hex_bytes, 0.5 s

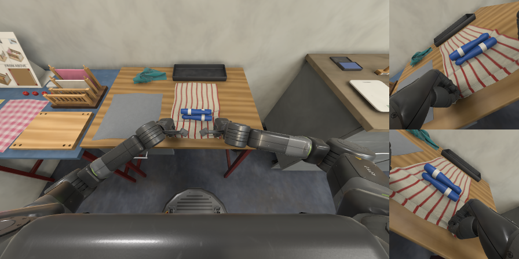R 102 542 324, -9 99 5, 0 -5 100, 0, tips 15 39 125, 21 49 125, 4 48 125, -12 46 121, -27 49 109. L -107 542 323, 9 99 5, 0 5 -100, 0, tips 15 -45 124, 22 -51 126, 4 -46 125, -13 -47 122, -27 -49 109. Base. Head 0 54. Camera 1358, 0 84 54, 100 0 0

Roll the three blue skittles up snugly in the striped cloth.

80F820771800800800FFF8008008008008008008008008008008008008008008008107DB778800800800FE7800800800800800800800800800800800800800800800800800800800800
